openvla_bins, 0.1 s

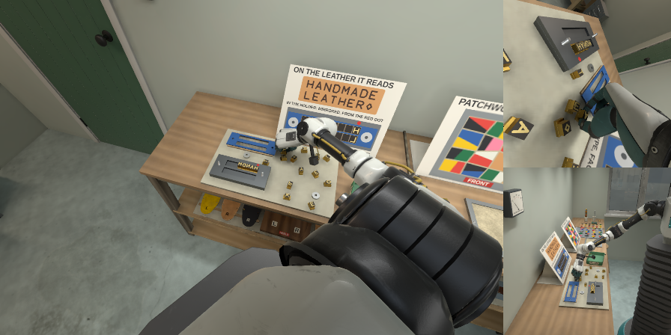R 132 -73 913, 4 23 97, -100 -8 6, 5, tips 15 31 124, 16 59 125, 6 43 72, -10 40 64, -21 40 57. Base. Head -38 55. Camera 739, 0 -57 -82

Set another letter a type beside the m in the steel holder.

128 127 126 128 128 128 0 128 129 127 128 127 127 128 128 127 128 128 127 128 128 128 128 128 128 128 128
